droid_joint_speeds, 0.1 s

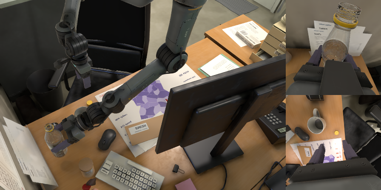R joints -26 16 -29 121 -38 -90 -87, 181 -97 947, 0 0 -100, -38 -92 0, 58. L joints -7 0 -28 72 -2 0 -4, 463 -25 892, 78 -48 -41, -53 -85 0, 66. Torso joints 650. Base. Camera 676 448 1765, -55 -27 -79, -52 85 7

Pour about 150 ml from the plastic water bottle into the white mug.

[0.00, 0.00, 0.01, 0.00, 0.00, 0.00, -0.01, 0.38, 0.02, 0.15, -0.12, 0.03, -0.05, 0.02, -0.19, 0.40, 0.000, 0.000, 0.000, 0.00]
